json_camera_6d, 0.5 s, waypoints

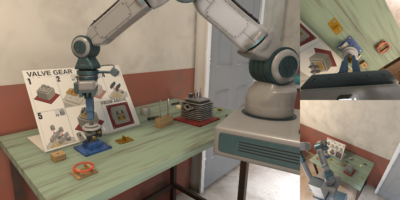R -200 51 777, 1 98 21, 12 21 -97, 11. Base. Camera 336, 0 -98 -21
{"arm": {"position": [-0.200, 0.051, 0.777], "rotation": [0.992, -0.037, 0.120, 0.125, 0.210, -0.970], "gripper": 0.011}, "base": [0.000, 0.000, 0.000]}

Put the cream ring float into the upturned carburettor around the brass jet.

{"arm": {"position": [-0.200, 0.051, 0.776], "rotation": [0.992, -0.037, 0.119, 0.124, 0.207, -0.970], "gripper": 0.022}, "base": [0.000, 0.000, 0.000]}
